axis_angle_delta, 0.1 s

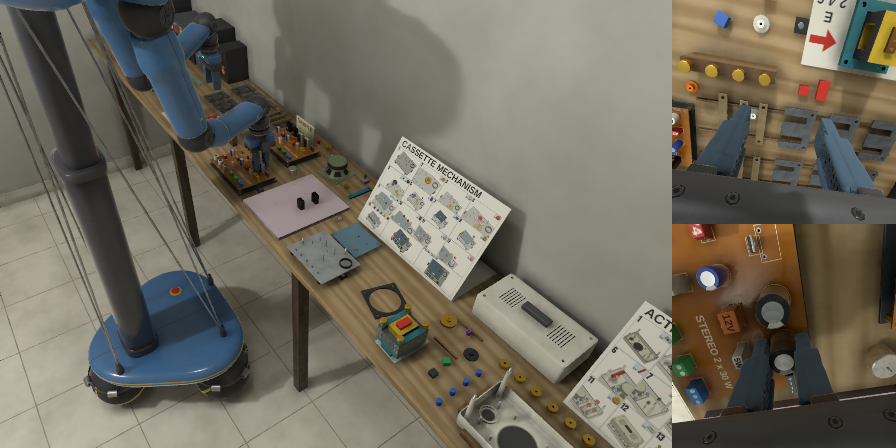R 432 -12 37, 0 0 -100, 100 1 0, 23. L 446 369 180, 0 0 -100, 0 100 0, 60. Base. Camera -253 -1360 1068, 46 60 -65, 82 -58 4

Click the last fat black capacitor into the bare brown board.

right position: -0.1 0.0 0.0; rotation: -0.96 0.28 -0.03 0.1; gripper: 3.8
left position: -0.1 0.0 0.0; rotation: 0.12 -0.99 -0.01 0.1
base: 0.0 0.0 0.0
